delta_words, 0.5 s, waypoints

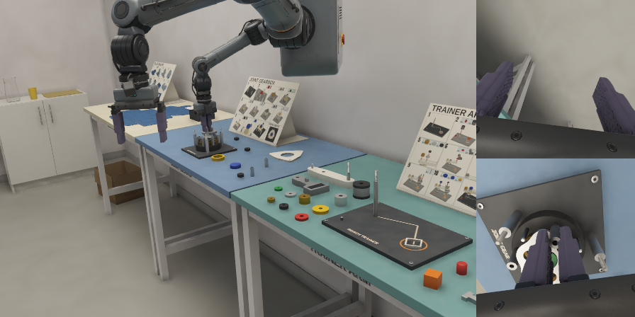R -180 511 2135, 0 100 0, 88 0 47, 13. L -253 279 1123, 0 100 0, -99 0 12, 94. Base. Camera 601, -2 30 95, 100 7 0

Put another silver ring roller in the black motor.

R up 3 tipaway 0 close 13 L right 0 tipaway 0 B500500500
